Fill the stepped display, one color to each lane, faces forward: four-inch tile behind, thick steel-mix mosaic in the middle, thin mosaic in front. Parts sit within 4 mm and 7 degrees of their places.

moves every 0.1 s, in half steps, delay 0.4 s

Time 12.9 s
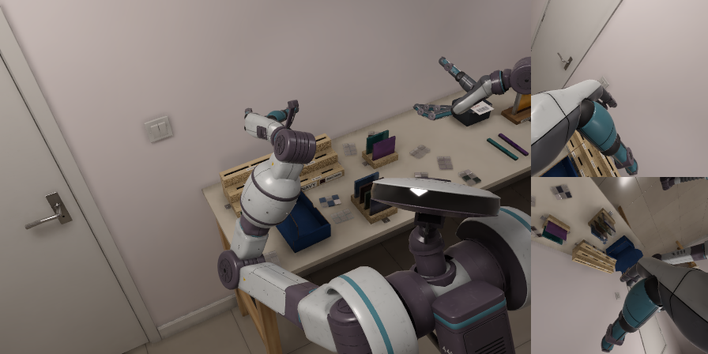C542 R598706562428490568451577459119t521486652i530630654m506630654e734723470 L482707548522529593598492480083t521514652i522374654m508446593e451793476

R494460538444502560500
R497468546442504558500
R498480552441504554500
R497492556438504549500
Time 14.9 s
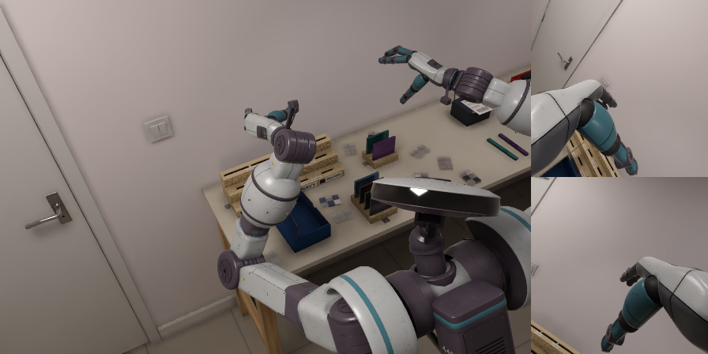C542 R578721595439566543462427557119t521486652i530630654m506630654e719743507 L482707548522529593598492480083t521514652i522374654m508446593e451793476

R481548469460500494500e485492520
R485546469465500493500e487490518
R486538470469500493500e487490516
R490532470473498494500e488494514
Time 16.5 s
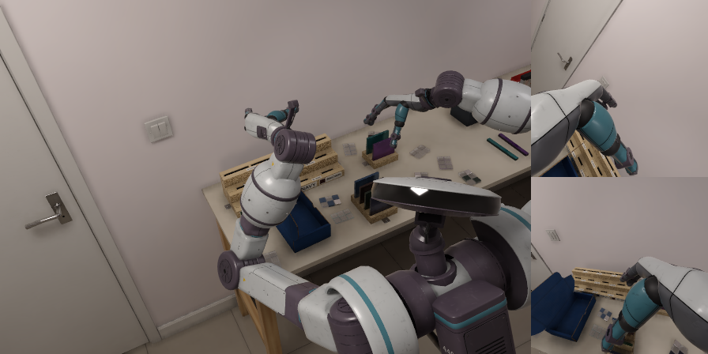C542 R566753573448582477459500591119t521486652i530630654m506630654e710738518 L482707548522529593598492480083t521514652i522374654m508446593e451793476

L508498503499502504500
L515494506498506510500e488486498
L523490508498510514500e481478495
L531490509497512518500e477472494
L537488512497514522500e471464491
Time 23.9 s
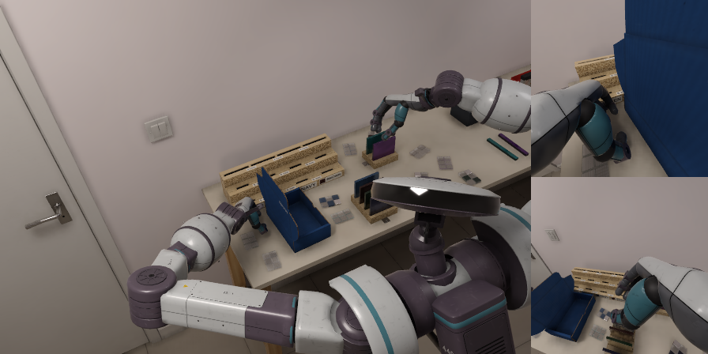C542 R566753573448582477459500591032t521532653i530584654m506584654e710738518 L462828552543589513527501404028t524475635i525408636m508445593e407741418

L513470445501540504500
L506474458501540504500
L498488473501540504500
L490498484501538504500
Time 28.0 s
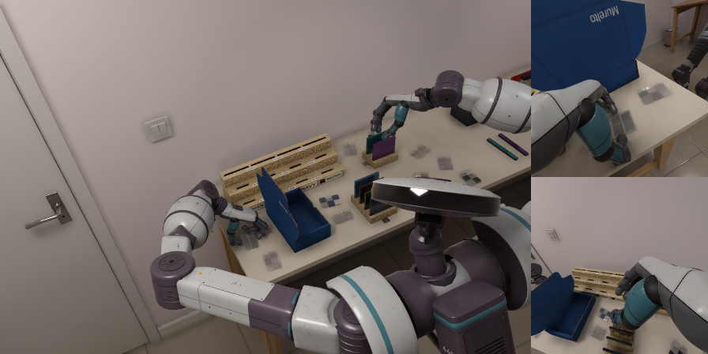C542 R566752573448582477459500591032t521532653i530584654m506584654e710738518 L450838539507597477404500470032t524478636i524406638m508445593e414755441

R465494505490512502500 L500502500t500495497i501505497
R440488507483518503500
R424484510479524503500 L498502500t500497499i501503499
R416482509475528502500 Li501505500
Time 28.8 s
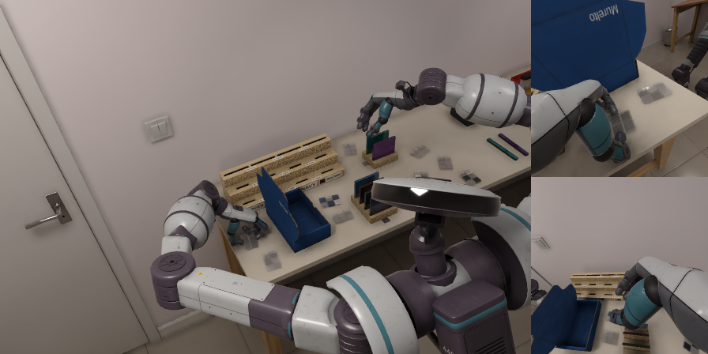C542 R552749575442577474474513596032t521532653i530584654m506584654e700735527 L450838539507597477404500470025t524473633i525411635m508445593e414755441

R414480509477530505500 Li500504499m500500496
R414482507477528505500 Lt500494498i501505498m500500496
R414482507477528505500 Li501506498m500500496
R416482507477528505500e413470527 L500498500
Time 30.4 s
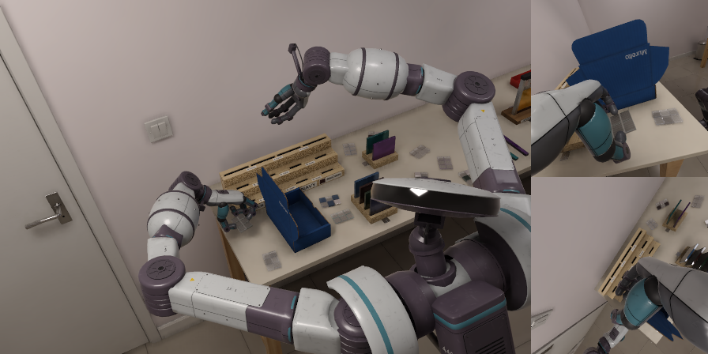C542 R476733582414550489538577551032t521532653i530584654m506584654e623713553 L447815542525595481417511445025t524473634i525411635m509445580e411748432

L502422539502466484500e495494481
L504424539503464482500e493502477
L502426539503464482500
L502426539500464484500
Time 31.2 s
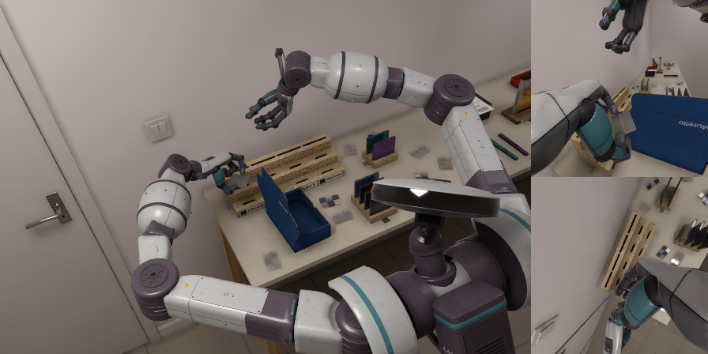C542 R465736582412547494542583537032t521532653i530584654m506584654e610714553 L449781561553585502460527412025t524473634i525411635m509445579e409744426

L504426537502464484500e501458492
Re500500500 L504428539502464484500e505450495
L506428537502466484500e508440499
L506446527502474488500
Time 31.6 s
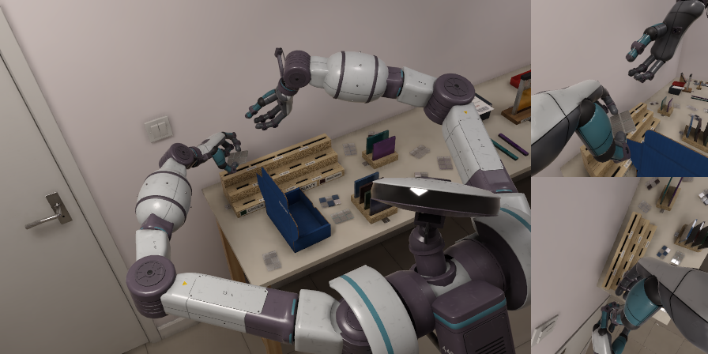C542 R465736582412547494542583537032t521532653i530584654m506584654e610713553 L450764570560578517489530405025t524473634i525411635m509445579e409737424

L505458519501482492500
L500482510501490496500
L499494504
hold
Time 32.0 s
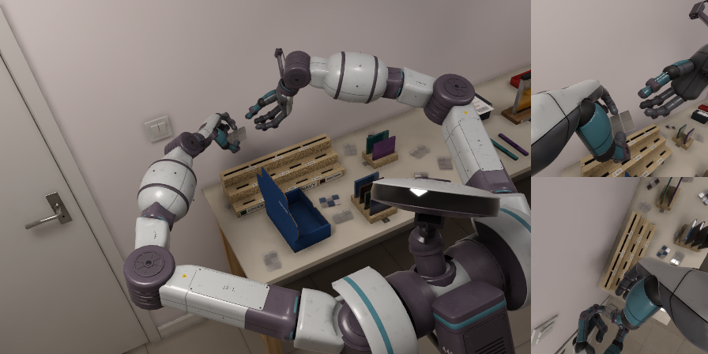C542 R465736582412547494542583537032t521532653i530584654m506584654e610714553 L451748579563570533516530406025t524473634i525411635m509445579e410727423

hold
R486504496502500502500t500501500i500499500m500499500
R475508492503500505500t500504500i500495500m500495500
R469512493504500503500
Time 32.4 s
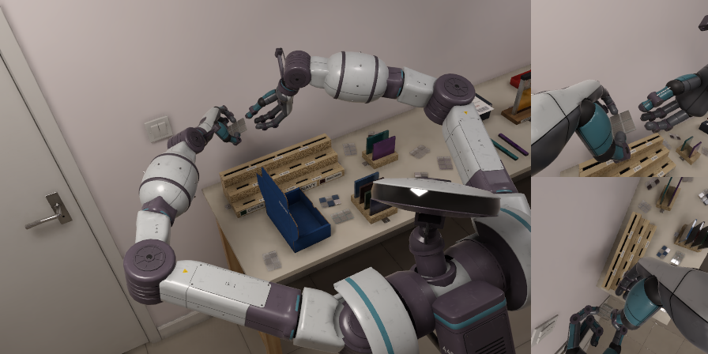C542 R465736582412547494542583537032t521532653i530584654m506584654e610714553 L451744581563568537523530407025t524473634i525411635m509445579e411722423

R470514495504500503500t500504500i500495500m500495500
R474514498t500503500i500495500m500495500
R480512499t500503500i500495500m500495500
R488506500t500503500i500495500m500495500 L502500500
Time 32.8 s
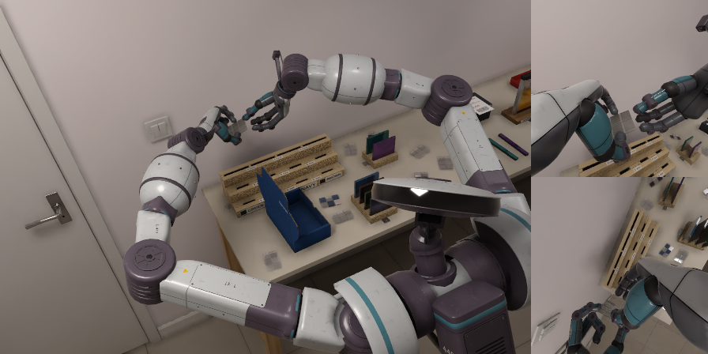C542 R461737581411546495541583539028t522534653i530582655m506582654e608714553 L452744581563568537523530407025t524473634i525411635m509445579e411722423

Rt500504500i500495500m500495500
Rt500504500i500495500m500495500
Rt500504500i500495500m500495500
Rt500504500i500494500m500495500
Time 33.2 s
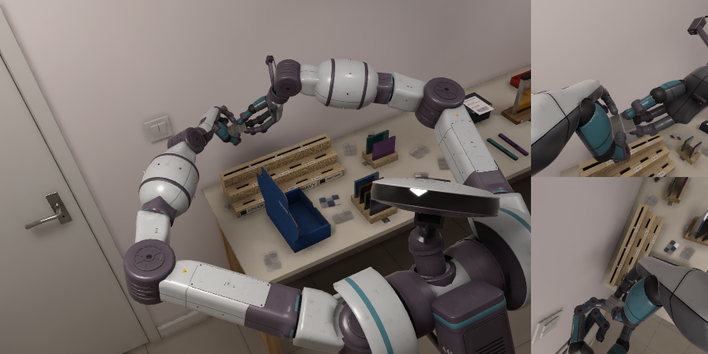C542 R456740580411545495540583540018t522537653i530575655m506576654e603716552 L451744581563568537523530407025t524473634i525411635m509445579e411722423

Rt499504500i500494500m500495500
Rt499504500i500500499m500495500
Rt500502499i500497498m500499499
Rt501508497i500493497m500498498
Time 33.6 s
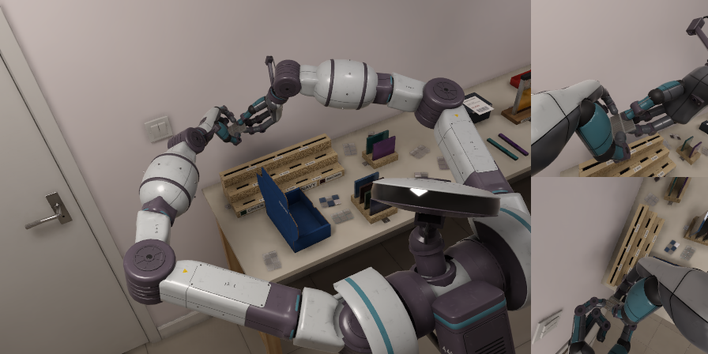C542 R456740581411545495540583540008t522542653i530570655m506570655e603716552 L452745581563568537523530407025t524473634i525411635m509445579e411722423

Rt502514495i500489497m500496497
Rt502516495i500489496m500495497
Ri499489496
Rm501495498
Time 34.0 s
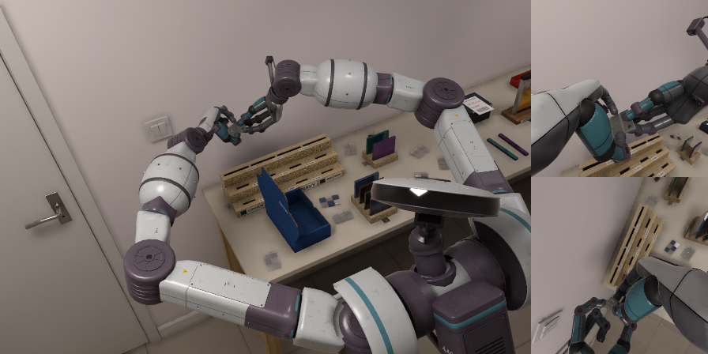C542 R456740581411545495540583540004t522543653i530568654m506568655e603716552 L451745581563568537523530407025t524473634i525411635m509445579e411722423

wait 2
Lt500496499i500503499
Lt501500500i500501500
Lt500501500i500499500
hold
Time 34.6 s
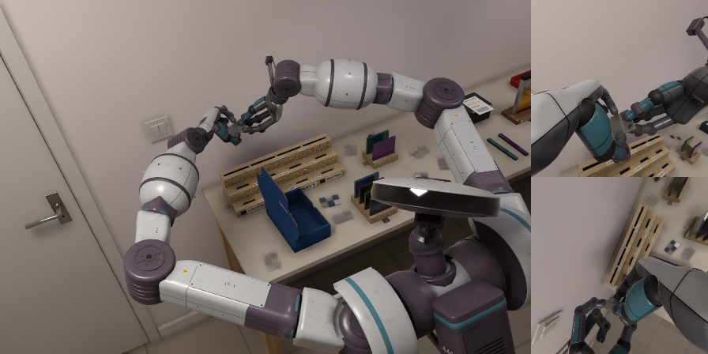C542 R456740581411545496540583540002t522545653i529567655m506567654e603716552 L451744581563568537523530407025t524473634i525411635m509445579e411722423

Lt500502500i500498500
Lt500502500i500498500
Lt498505503i499495503
Lt499505504i499496503
Lt499503503m500500501
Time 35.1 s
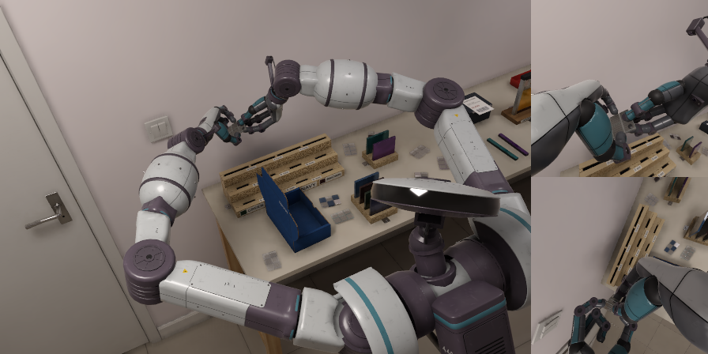C542 R456740581411545495540583540001t522545653i529567655m506567654e603716552 L451744581563568537523530407026t524474634i525411635m509445579e411722423

Lt501500501m500501507
Lm500500507
Lm500500507
R504498501 Lm500500507
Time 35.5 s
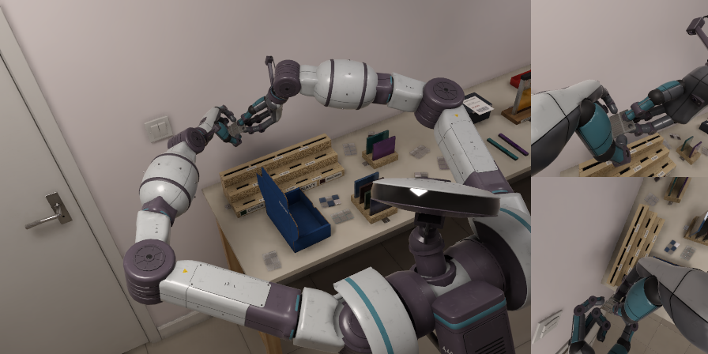C542 R456740581411545495540583540001t522545653i529567655m506567654e603716552 L452745581563568537523530407033t523479637i524406638m509445579e411722423

R510494500 Lm500501506
R524486502500498498500
R540478504503492494500e528484500 Lm500500502
R544482505505484491500e531480499 L498498498
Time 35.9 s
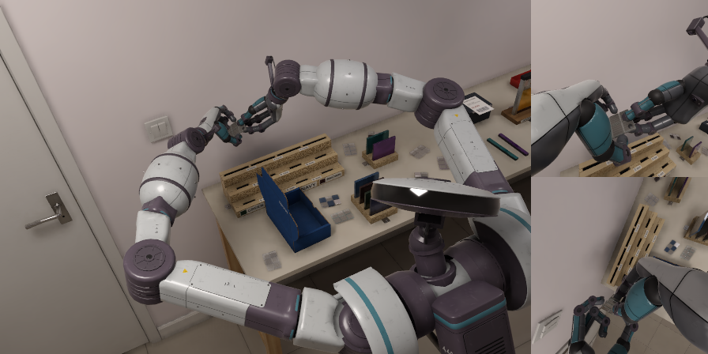C542 R456740581411545495540583540001t522545653i529567655m506567654e603716552 L452745581563568537523530407033t524479637i524406638m509445587e411722423

R534494505510476485500e516488498 L493494495
R514516504511470481500e492498499 L477494492499502504500
R489532504511468481500 L457492487501510508500
R479546505511470481500 L455508479502516512500
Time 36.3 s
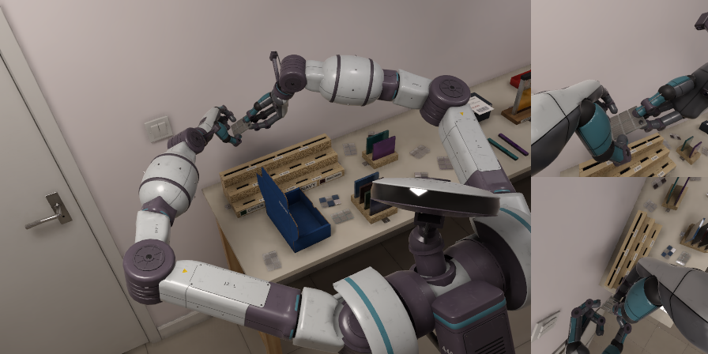C542 R462737581412548493540581543001t522545653i529567655m506567654e607714553 L451744581563568537523530407032t524478637i524406638m509446592e411722423

R477548505513470482500 L466528470505524519500
R479544505513470482500 L490546460507528523500
R481544505513470482500 L510562451505528523500e491534478
R480546501513470482500 L521570445505528523500e492530474
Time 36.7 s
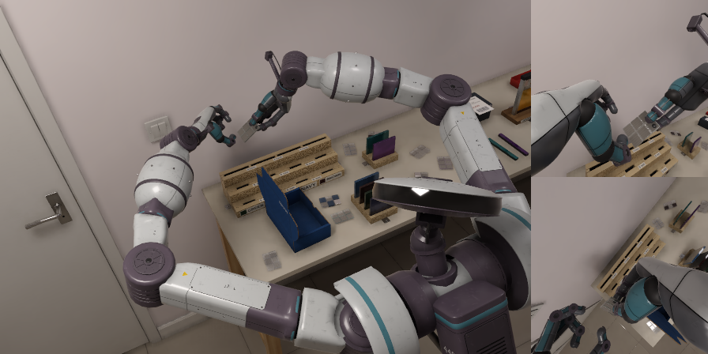C542 R465742581423560479539572558001t522545653i529567655m506567654e607713552 L446743578561571535517531407032t524478637i524406638m509446593e410723422

R480546501513470482500 L523570445505530523500e492532472
R477546503513470482500 L521574445505530523500e493530479
R477546503513470482500 L520574446505530523500e495522481
R477544503513470482500 L521574445505530523500
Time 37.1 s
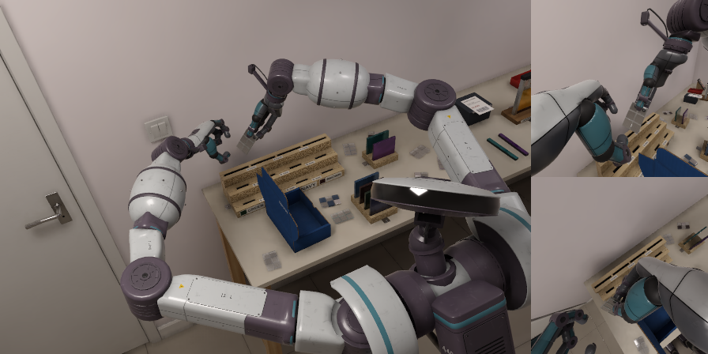C542 R461753582438572468533560573001t522545653i529567655m506567654e597716551 L444755569555579527492536407032t524478637i524406638m509446593e408732419

R479546503513470482500 L523574443502530525500
R478548501513470484500 L523574445502530525500
R478548501513470484500 L523572445505530523500
R478548501513470482500e454506483 L523574445505530523500e497512479
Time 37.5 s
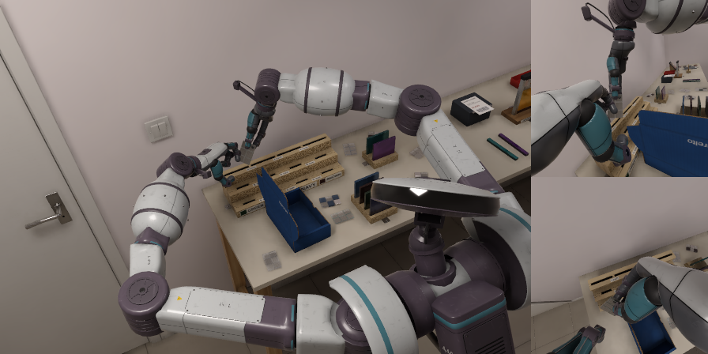C542 R457763582457583463522549585001t522545653i529567655m506567654e587718549 L448771556545587520466537414032t524478637i524406638m509446593e406738413

R478546499513470482500 L523572445505530523500e497506477
R478546499515470482500 L523572443503528523500
R480548499515470482500 L523574443502528525500
R478546501513470482500 L523572445504530525500
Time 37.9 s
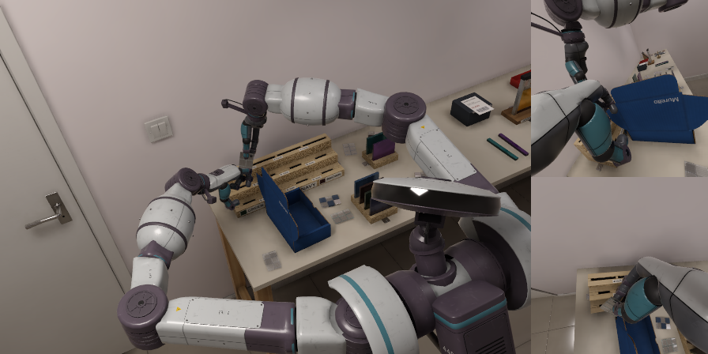C542 R453774583478590464507539592001t522545653i529567655m506567654e577721546 L452788544532594515441532425032t524478637i524406638m509446593e405743407

R478550501513470482500 L523574443505530523500e499512480
R478550497513470484500e462544484 L523574445503528523500e498506486
R478548497513470484500e464558486 L522572447503528523500e500506490
R484558496513472484500e470558487 L526572460503526521500e498510498
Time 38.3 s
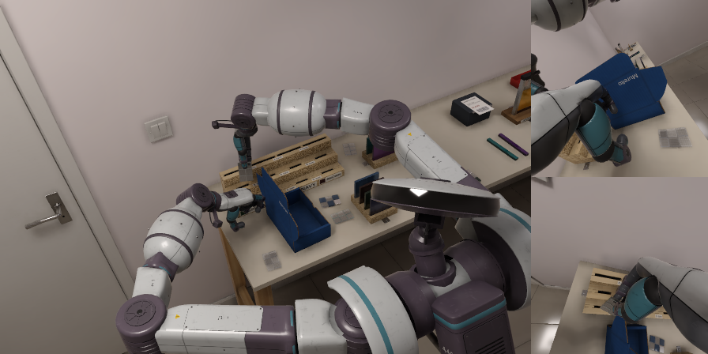C542 R449785583499595470489529595001t522545653i529567655m506567654e566724542 L456804531517598513422522441032t524478637i524406638m509446593e405746402

R489562494510476485500e477556490 L528568476503522519500
R497560495508482489500e488542496 L526558488502518514500
R499548496507486493500 L521544497500512510500
R500526498505492497500 L514524500501508506500
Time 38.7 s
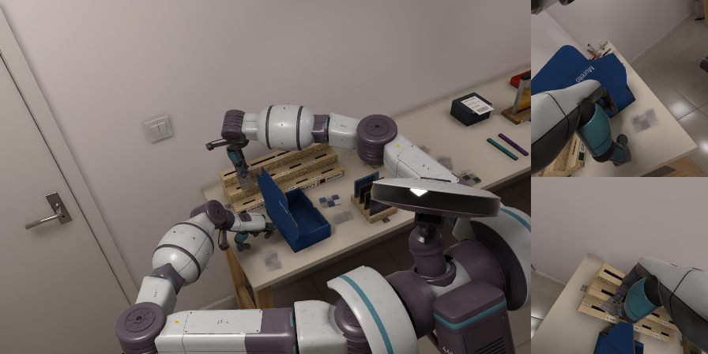C542 R445796583517597481471524593001t522545653i529567655m506567654e557733538 L461820519503599515408509461032t524478637i524406638m509446593e405748399

hold
hold
R500500498 L500500500
hold
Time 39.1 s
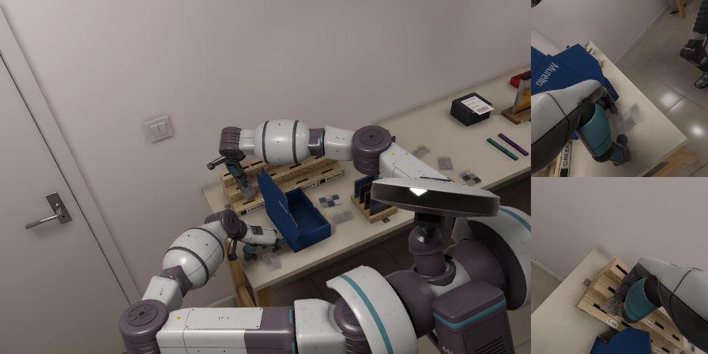C542 R445807582527596489461521590001t522545653i529567655m506567654e554742537 L465832518495598517404500472032t524478637i524406638m509446593e405750402

hold
hold
R496500499500498500500 L502500498
R492502499500496502500
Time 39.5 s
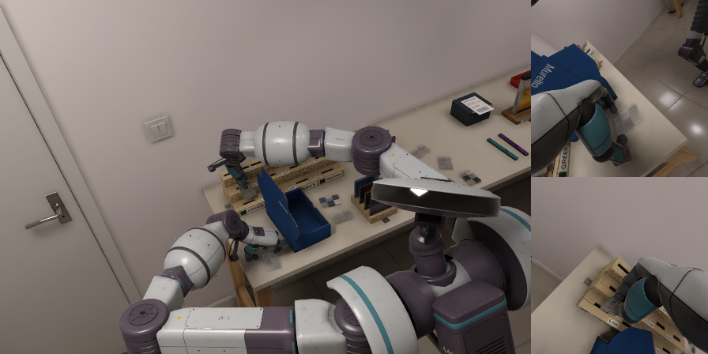C542 R445808582527596490461521590001t522545653i529567655m506567654e554743537 L466832517495598517404500473032t524478637i524406638m509446593e405751403

R490504498 L502502498
R490504500497498504500 L502504498
R490506500 L504504499
R496508501 L505502497
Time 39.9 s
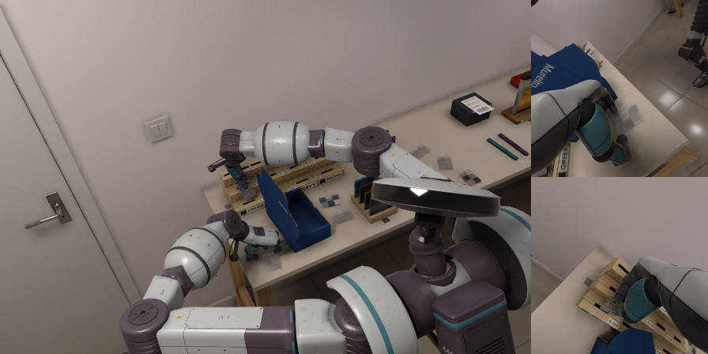C542 R444808582527596490460521589001t522545653i529567655m506567654e554743537 L466832517495598517404500473032t524478637i524406638m509446593e405751403

R498510500 L505502497
R500510502 L502502498
R500508498 L504502499
R501504494 L504502499
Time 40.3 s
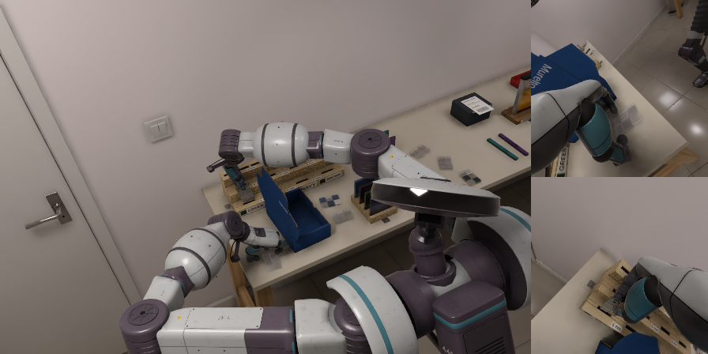C542 R442810582525596489458521588001t522545653i529567655m506567654e552744536 L467833517495598517404500473032t524478637i524406638m509446593e405751403

R502502490 L502504498
R502500488 L503502496
R504500490500500502500 L505502497500502500500
R505502495497500504500 L504502499
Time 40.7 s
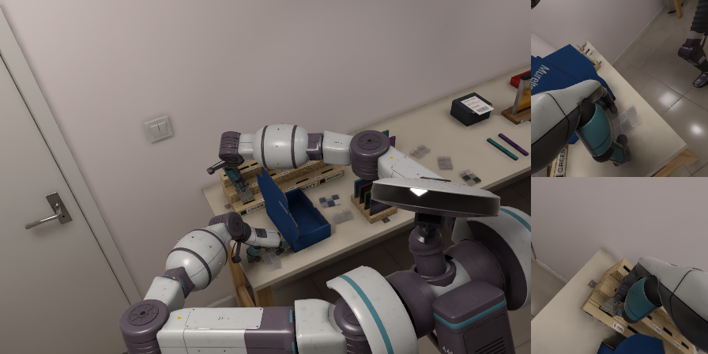C542 R442812581525596489458521588001t522545653i529567655m506567654e552745536 L468833516495598517404500473032t524478637i524406638m509446593e405751402

R507508497497502508500 L504502499
R508510499496502510500 L504502499
R510510502495502509500 L504504499
R510512502495502509500t503514496m500494497 L504504499
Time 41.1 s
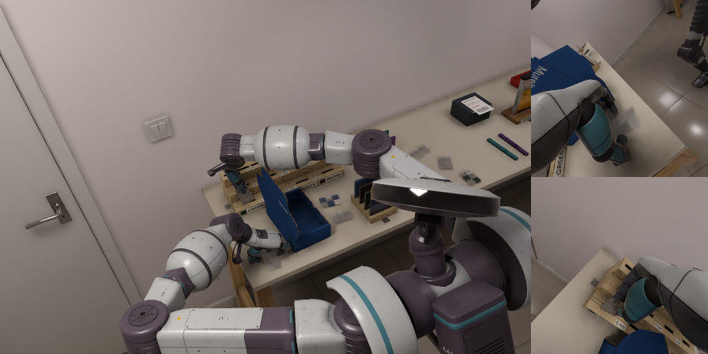C542 R443812579524596489458521588001t522545653i529567655m506567654e554745537 L468834516495598517404500473032t524478637i524406638m509446593e405751402

R512514502494502511500 L502504498
R512516500492502511500 L502504498
R510518502492502511500e532510517 L502504498
R508520501495502509500 L502506498
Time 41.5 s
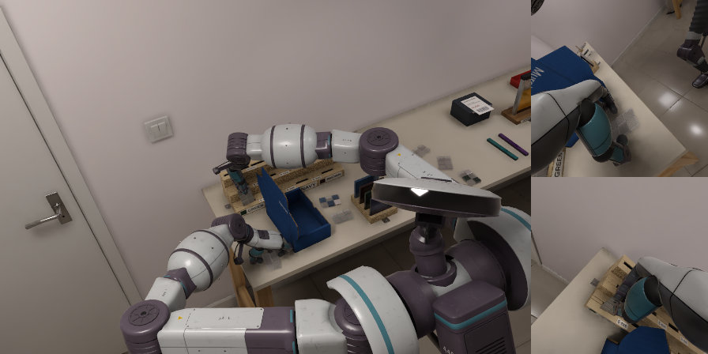C542 R444812579517597486458520588001t521545653i529566654m506567654e559747540 L469834515495598517404500473032t524478637i524406638m509446593e405752403

R496500501503500494500 L498500502
L495498503
hold
hold
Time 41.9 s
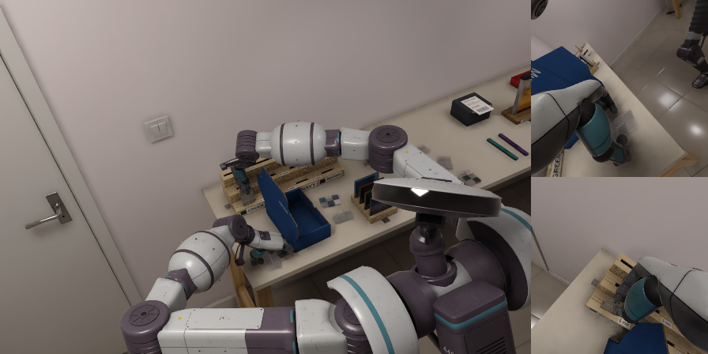C542 R446813580509598482457520588001t522545653i529566654m506567654e566748545 L470835515495598517404500473032t524478637i524406638m509446593e405752402

R502502498
hold
R498498500
R498492500
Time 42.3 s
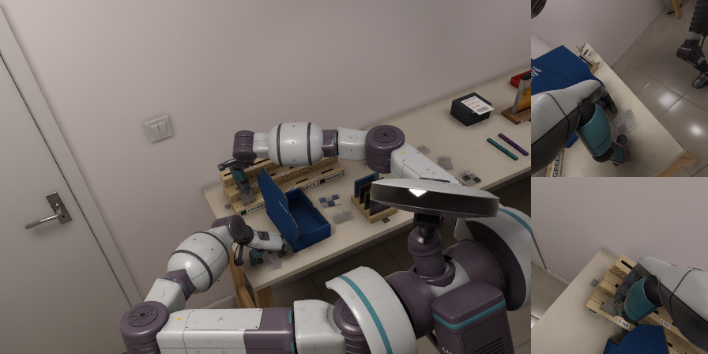C542 R445813580512598483458520588001t522545653i529566654m506567654e565747544 L469835515495598517404500473032t524478637i524406638m509446593e405752402

R500486500
R502482500
R502484500
hold
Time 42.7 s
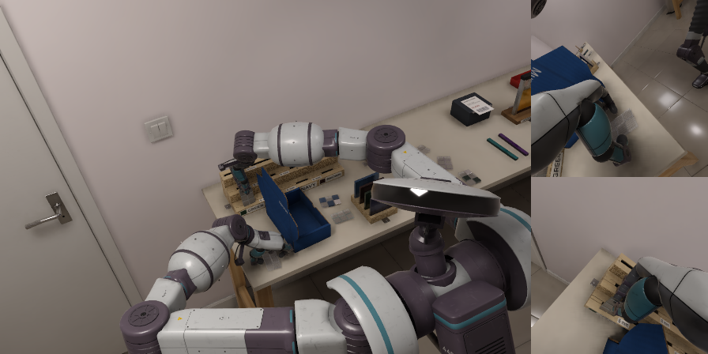C542 R446812580512598483458520588001t522545653i529566654m506567654e565747544 L470835515495598517404500473032t524478637i524406638m509446593e405752402

R498500500 L500500500
hold
hold
R498500502500498498500
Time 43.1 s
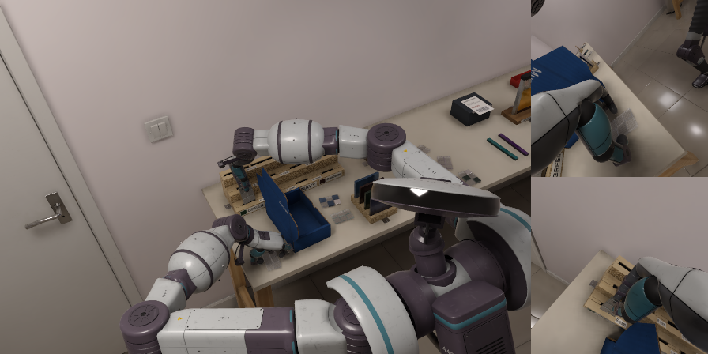C542 R446809580512598483458520588001t522545653i529566654m506567654e565746544 L470835515495598517404500473032t524478637i524406638m509446593e405752402

R493500503501498494500
R489502504503498492500
R487502504504498490500t503515495i500491497
R489502506504498490500
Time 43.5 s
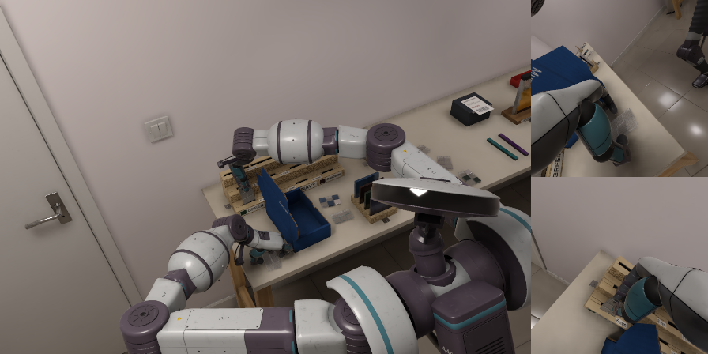C542 R446809580512598483458520588001t522545653i529566654m506567654e565746544 L470835515495598517404500473032t524478637i524406638m509446593e405752402

R489502506504498490500
R491502507505498491500
R493506503
R498510502
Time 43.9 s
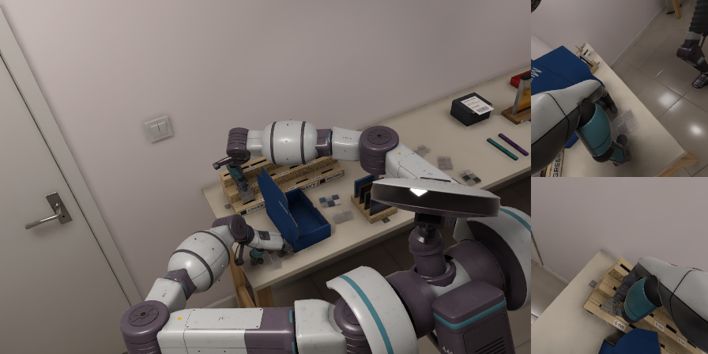C542 R444810581519597485458522588001t522545653i530567655m506567654e560746541 L470835515495598517404500473032t524478637i524406638m509446593e405752402

R500512502
R500508500
R501504496
R502502490
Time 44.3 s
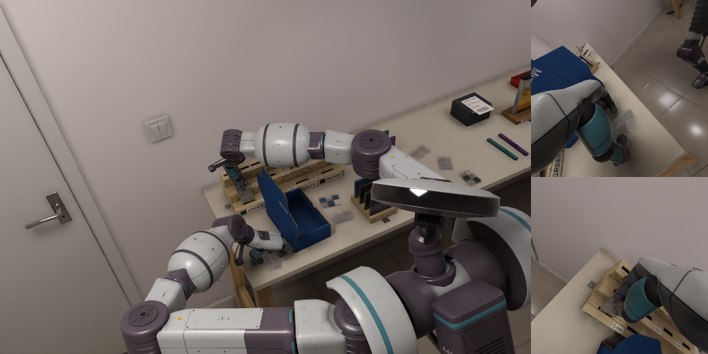C542 R442811582524596488458522588001t522545653i530567655m506567654e553745537 L470835515495598517404500473032t524478637i524406638m509446593e405752402

R502500488
R502500488
R504504490498500502500
R505508495495502505500
